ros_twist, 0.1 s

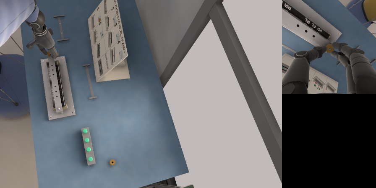R 533 -113 961, 0 0 -100, -78 63 0, 13, tips 0 -18 176, 15 18 177, -15 17 177. Base. Camera 876 -682 2002, 13 36 -93, 99 6 16

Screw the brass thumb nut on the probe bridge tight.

twist: {linear: {x: -0.004, y: 0.001, z: 0.000}, angular: {x: -0.03, y: 0.01, z: -1.78}}
gripper: {position: 0.000}
thumb: {thumb_x: 0.000, thumb_y: 0.000, thumb_z: 0.000}
index: {index_x: 0.000, index_y: 0.000, index_z: 0.000}
middle: {middle_x: 0.000, middle_y: 0.000, middle_z: 0.000}
cmd_vel: {linear: {x: 0.000, y: 0.000}, angular: {z: 0.00}}
